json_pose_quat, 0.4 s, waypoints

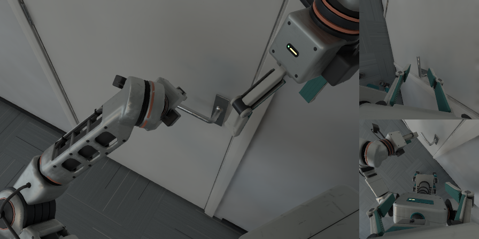R 372 -26 1403, -3 15 -99, 24 -96 -15, 144. L 589 67 1139, 44 -35 -82, 33 -79 52, 55. Camera 163 199 1824, 48 -17 -86, -28 -96 4
{"right": {"position": [0.372, -0.026, 1.403], "rotation": [0.077, -0.990, -0.120, 0.004], "gripper": 0.144}, "left": {"position": [0.589, 0.067, 1.139], "rotation": [0.235, 0.928, 0.225, 0.181], "gripper": 0.055}}

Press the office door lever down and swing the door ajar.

{"right": {"position": [0.332, -0.010, 1.428], "rotation": [0.101, -0.983, -0.156, 0.007]}, "left": {"position": [0.620, 0.032, 1.083], "rotation": [0.229, 0.914, 0.333, 0.043]}}
